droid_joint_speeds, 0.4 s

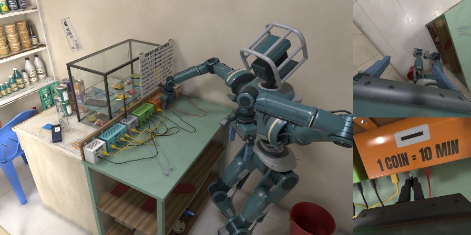R joints 75 89 -101 75 89 -54 33, 360 -665 827, 15 -16 -98, -71 -70 0, 9. L joints -6 124 36 120 -47 94 -135, 307 281 1174, 0 0 -100, 0 -100 0, 110. Torso joints 390. Base. Camera 750 984 1800, -24 -81 -53, -96 27 2

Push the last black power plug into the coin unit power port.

[0.00, -0.02, 0.00, -0.05, 0.02, -0.01, -0.03, 1.00, 0.00, 0.00, 0.00, 0.00, 0.00, 0.00, 0.00, 0.00, 0.000, 0.000, 0.000, 0.000]
